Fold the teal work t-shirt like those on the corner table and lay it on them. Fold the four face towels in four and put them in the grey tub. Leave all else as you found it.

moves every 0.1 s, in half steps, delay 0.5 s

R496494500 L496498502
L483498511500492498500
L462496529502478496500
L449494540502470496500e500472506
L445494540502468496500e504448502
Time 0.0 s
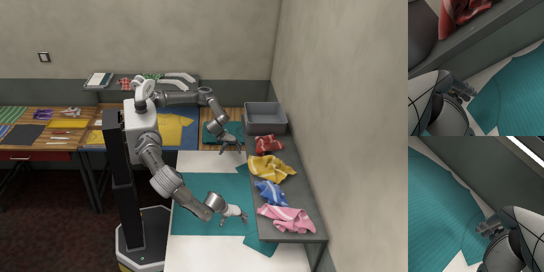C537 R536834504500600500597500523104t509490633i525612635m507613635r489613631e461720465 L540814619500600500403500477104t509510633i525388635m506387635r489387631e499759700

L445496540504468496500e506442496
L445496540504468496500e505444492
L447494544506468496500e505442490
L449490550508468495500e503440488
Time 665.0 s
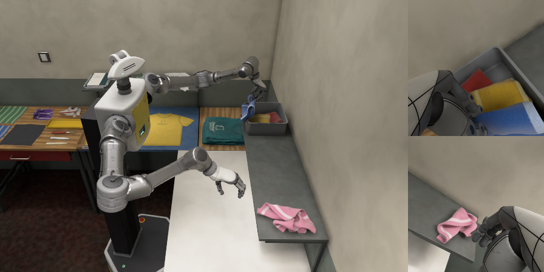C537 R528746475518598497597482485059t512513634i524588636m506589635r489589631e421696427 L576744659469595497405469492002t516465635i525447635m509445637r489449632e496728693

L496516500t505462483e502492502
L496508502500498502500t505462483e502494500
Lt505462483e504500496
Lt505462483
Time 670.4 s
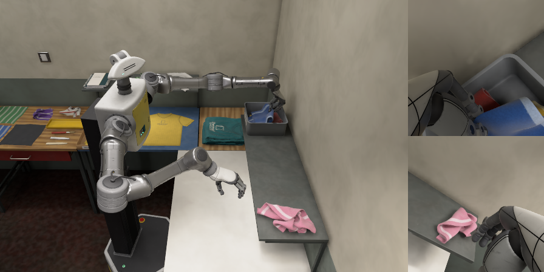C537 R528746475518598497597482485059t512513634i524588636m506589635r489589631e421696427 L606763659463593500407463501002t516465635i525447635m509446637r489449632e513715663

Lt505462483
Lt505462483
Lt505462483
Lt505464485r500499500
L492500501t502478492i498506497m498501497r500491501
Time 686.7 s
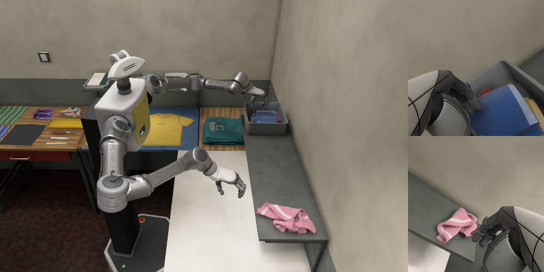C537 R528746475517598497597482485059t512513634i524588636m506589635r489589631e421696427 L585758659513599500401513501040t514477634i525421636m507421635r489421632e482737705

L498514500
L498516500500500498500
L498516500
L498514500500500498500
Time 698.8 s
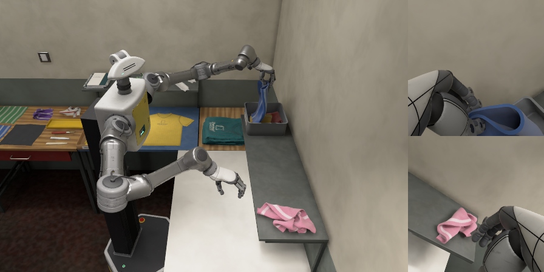C537 R528746475518598497597482485059t512513634i524588636m506589635r489589631e421696427 L593718658514599500401514501002t518456632i526438635m506437636r489444632e494716699

Lt503474487
Lt503474487
Lt503474487
L496494500500500498500t503474487
L492478501500500494500t503474487
L488462501499500492500t503474487
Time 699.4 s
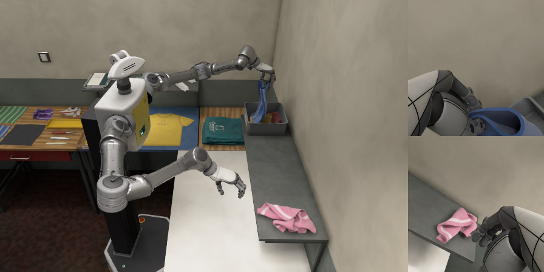C537 R528746475517598497597482485059t512513634i524588636m506589635r489589631e421696427 L593718658514599500401514501002t518456632i526438635m506437636r489444632e494716699

L486456501499500492500t503474488
L488456501499500492500t503474488
L488456501501500490500t503474488
L488456499501500490500t503474487
L486462497499500490500t503474487m500512495
L486466495499500490500t503474488
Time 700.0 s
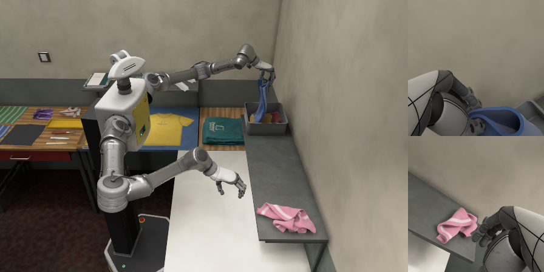C537 R528746475517598497597482485059t512513634i524588636m506589635r489589631e421696427 L592714658517599500401517501002t518456632i526438635m506437636r489444632e494715700

L484470495499500492500t503474488
L484468495499500492500t503474487i496519492
L483468493499500490500t503474487
L481470491499500490500t503474487r500501500
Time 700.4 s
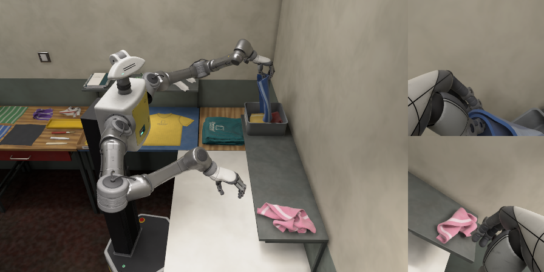C537 R528746475517598497597482485059t512513634i524588636m506589635r489589631e421696427 L590705658524597500403524501002t518455632i526438635m506437636r489444632e493712701

L477482482500502494500t503474487
L470494472500504498500t503474488
L468498466500504500500t503474488
L465498464500504500500t503474488
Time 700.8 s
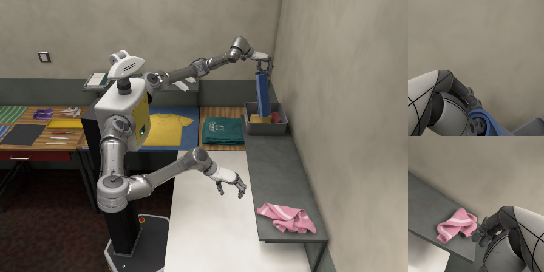C537 R528746475517598497597482485059t512513634i524588636m506589635r489589631e421696427 L588698657530595500405530501002t518455632i525438635m506437636r489444632e492711702

L465496464500504498500t503474487
L465496464500506498500t503473487
L467496464t503474487
L468498466500504500500t503474487e504500496
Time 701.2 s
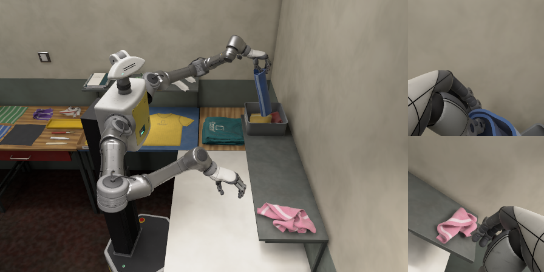C537 R528746475517598497597482485059t512513634i524588636m506589635r489589631e421696427 L583694653535594499406535502002t518455632i524437636m506438636r489445632e491711703

L466498466500506498500t503474487e504500496
L466498466t503474487e506502494
L468498466498504500500t503474487e509502489
L468498466500506500500t503474487e511500487
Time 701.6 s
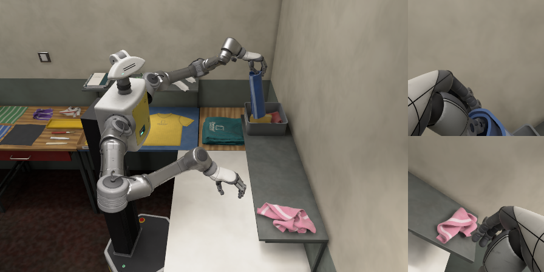C537 R528746475517598497597482485059t512513634i524588636m506589635r489589631e421696427 L577694645536593498407536505002t518455633i524437636m506438636r489445632e491712703

L471506466t503474487e513504485
L477510466t503474487e515506483
L479512465498502502500t503474487e515506483
L482512467t503474487
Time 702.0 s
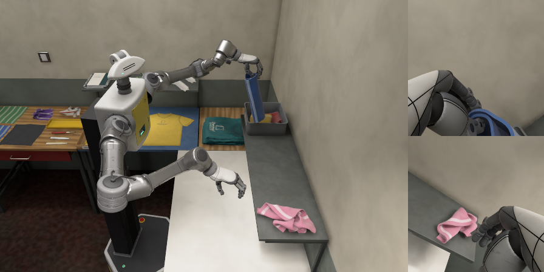C537 R528746475517598497597482485059t512513634i524588636m506589635r489589631e421696427 L570694638537593497408537508002t518455632i524437636m506438636r489445632e492712702

L487508481t503474487
Lt503474487
Lt503474487
Lt503474487
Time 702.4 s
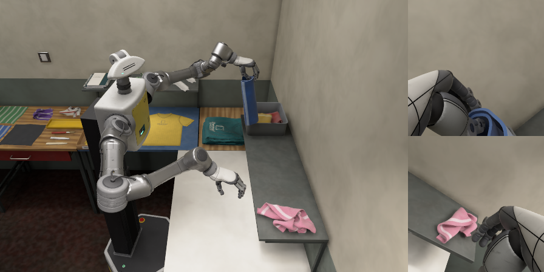C537 R528746475517598497597482485059t512513634i525588636m506589635r489589631e421696427 L564695630537593496408538511002t518455632i524437636m506438636r489445632e494713700

Lt503474487
Lt503474487
Lt503474487
L496500496t503474487
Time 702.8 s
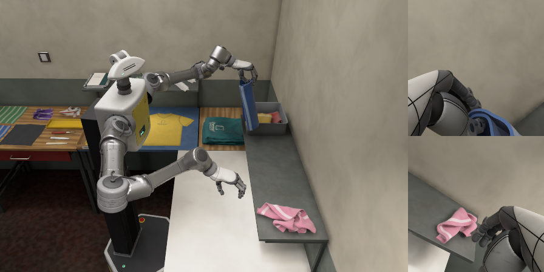C537 R528746474517598497597482485059t512513634i524588636m506589635r489589631e421696427 L562697625537593495408537511002t518455632i524437636m506438636r489445632e495714698

L487506483t503474487
L480510469500500502500t503474487
L479512465502502502500t503474487
L479514463t503474487
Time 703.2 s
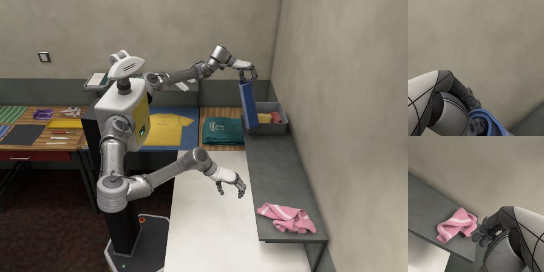C537 R528746475517598497597482485059t512513634i524588636m506589635r489589631e421696427 L562697626536593495408537511002t518455632i524437636m506438636r489445632e495714698

L479514463500502502500t503474487
L479514465t503474487
L477514466t503474487
L477514466500502502500t503474487
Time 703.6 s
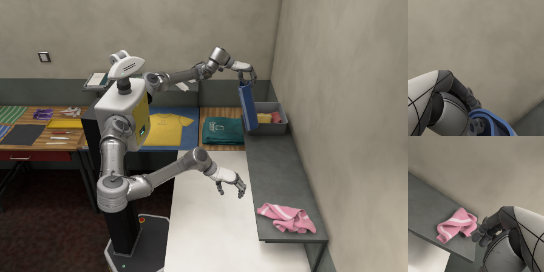C537 R528746475517598497597482485059t512513634i524588636m506589635r489589631e421696427 L560699622536593495408536511002t518455632i524437636m506438636r489445632e497714696

L479514465t503474487
L482516469t503474487
L486524475500500504500t503474487
L491532481t503474487
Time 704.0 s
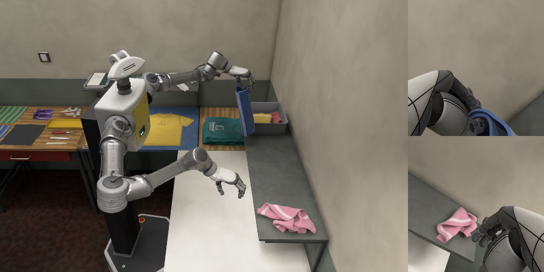C537 R528746475517598497597482485059t512513634i524588636m506589635r489589631e421696427 L556702614535594495407535513001t518455632i524437636m506438636r489445632e500716691

L493536482500500504500t503474487
L493536482500498504500t503474487
L491536483t503474487
L491534483500498502500t503474487
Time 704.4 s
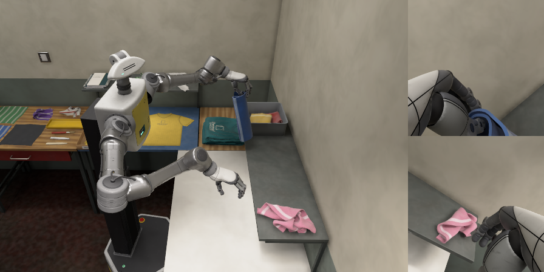C537 R528746475517598497597482485059t512513634i524588636m506589635r489589631e421696427 L552706606534594495407535514001t518455632i524437636m506438636r489445632e503718686

L493534482500500504500t503474487
L493534484500500504500t503474487
L495530490500498504500t503474487
L498526496t503473487e498510498
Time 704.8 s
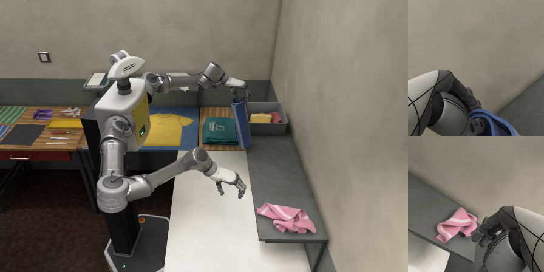C537 R528746475517598497597482485059t512513634i525588636m506589635r489589631e421696427 L551714602531595496406531513001t518455633i524437636m506438636r489445632e504722682

L498524500500500504500t503473487
L496522502498500504500t503473487
L496524500498498504500t503473487
L498524498t503473487
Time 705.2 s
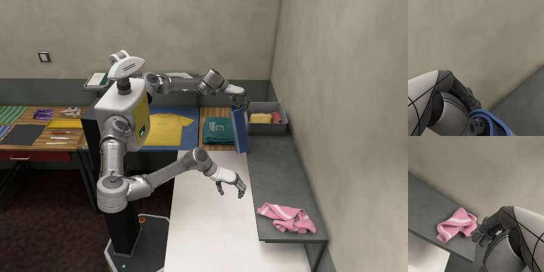C537 R528746474517598497597482485059t512513634i524588636m506589635r489589631e421696427 L549722598529596497405529513002t518455633i524437636m506438636r489445632e505726679

L500524498500498502500t503473487
L498520500t503473487
L498510502500500502500t503473487
Lt503473487
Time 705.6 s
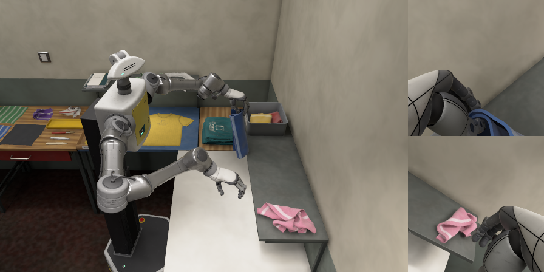C537 R528746474517598497597482485059t512513634i524588636m506589635r489589631e421696427 L549727597526596497404527512002t518455633i524437636m506438636r489445632e504729679

Lt503473487
Lt503473487i498520492
Lt503473487
Lt503473487m500512494
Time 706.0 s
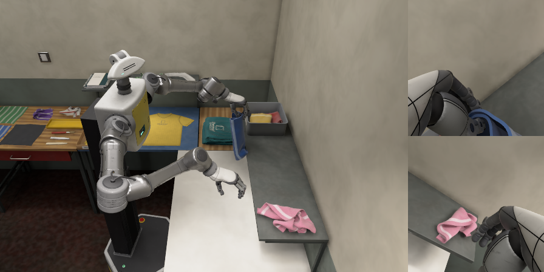C537 R528746474517598497597482485059t512513634i524588636m506589635r489589631e421696427 L549733596525597497404525511002t518455633i524437636m506438636r489445632e503732679

Lt503473487
L498498504t503473487r500501500
Lt503473487
Lt503473487
